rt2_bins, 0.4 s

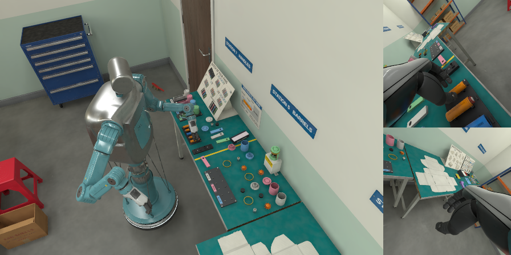R 287 -521 330, 1 0 -100, 91 -42 1, 38, tips 15 20 125, 21 73 125, 4 73 125. L 392 204 43, 4 -8 -100, -50 86 -9, 24, tips 15 -27 124, 21 -66 125, 4 -66 125. Base. Camera 712 -1126 1536, -17 68 -71, 98 17 -7

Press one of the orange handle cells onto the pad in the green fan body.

0 128 128 128 128 128 128 154 128 128 128 128 128 128 128 128 128 128 128 115 128 128 128 192 128 128 128 128 128 128 128 128 128 128 128 128
